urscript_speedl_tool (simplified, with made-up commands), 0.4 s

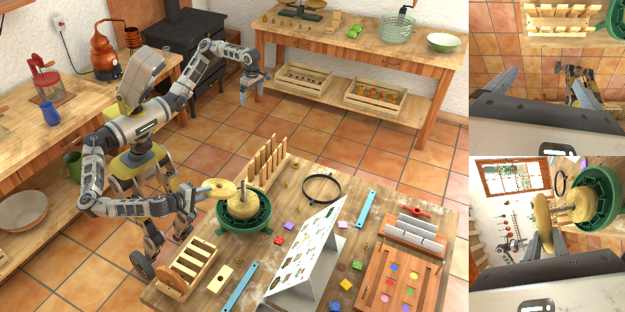R -134 1043 964, 75 29 59, -16 95 -27, 23. L 54 965 1495, 0 100 0, -68 0 -73, 110. Base. Camera 1358, -2 67 75, 100 3 0

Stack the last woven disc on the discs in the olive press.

right: speedl(in_tool([0.002, -0.017, 0.196, 0.51, -0.01, 0.19]), a=5)
right: rq_move(255)
left: speedl(in_tool([0.000, 0.000, 0.000, 0.00, 0.00, 0.00]), a=5)
left: rq_move(0)
set_base([0.000, 0.000, 0.000])
